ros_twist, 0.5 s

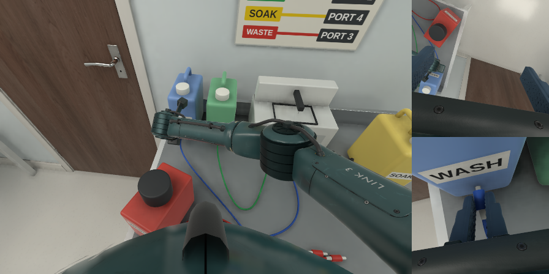R 598 85 54, 60 -9 -79, -16 -99 0, 14. L 205 286 616, 0 0 -100, 0 100 0, 110. Base. Head 0 48. Camera 107 0 580, 67 0 -74, 0 -100 0

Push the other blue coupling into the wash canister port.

right_twist: {linear: {x: 0.019, y: -0.002, z: 0.000}, angular: {x: 0.00, y: 0.01, z: 0.00}}
right_gripper: {position: 0.000}
left_twist: {linear: {x: 0.000, y: 0.000, z: 0.000}, angular: {x: 0.00, y: 0.00, z: 0.00}}
left_gripper: {position: 0.110}
cmd_vel: {linear: {x: 0.000, y: 0.000}, angular: {z: 0.000}}
head: {pan: 0.00, tilt: 0.00}
